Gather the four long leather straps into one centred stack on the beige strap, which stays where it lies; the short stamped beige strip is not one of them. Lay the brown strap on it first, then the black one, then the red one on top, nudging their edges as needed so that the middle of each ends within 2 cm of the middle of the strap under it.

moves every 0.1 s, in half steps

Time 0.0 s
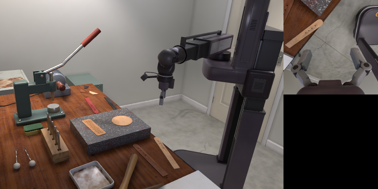C522 R530604491499600500520500598070e545555510

R500500500500500500468
R498500490496504497500
R494500473491512493500
R488498456486520488500
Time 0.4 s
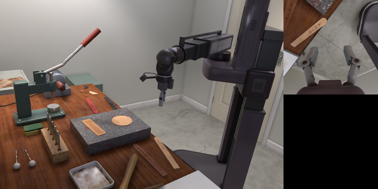C522 R529604487503600495526504596042e543555509

R487496441484526485500
R486494435482530483500
R486492435483530481500
R486490435485528481500
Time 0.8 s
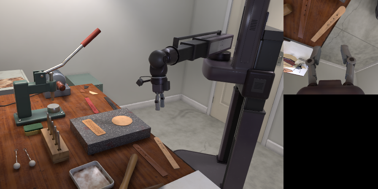C522 R526602473513597481548511587038e535555502

R486490435485528481500
R486488435485528480500
R486484435485528478500
R486484435487528478500
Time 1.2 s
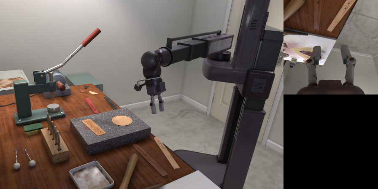C522 R522600458523591467567510574038e527555494

R486482435487526476500
R487480439487524476500
R486482445489522478500
R488484456493518483500
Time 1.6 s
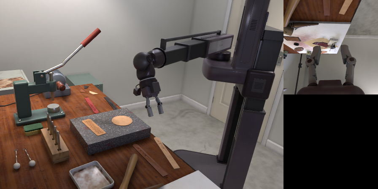C522 R519596445531584455580503560038e520555487

R493488467494512487500
R497492479495508491500
hold
R498498500
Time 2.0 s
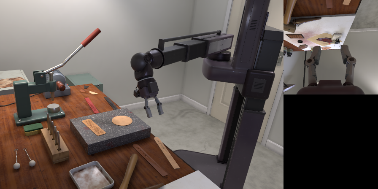C522 R519594441533581451583500556038e518555484

hold
hold
R500504500
R500512500e500512500
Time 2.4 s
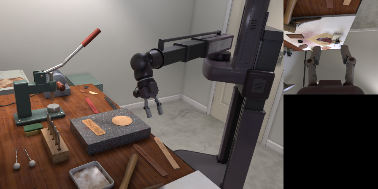C522 R519595441533581451583500556038e518555484

R500524500e500524500
R500534500e500534500
R500544500e500540498
R500554500e503542496
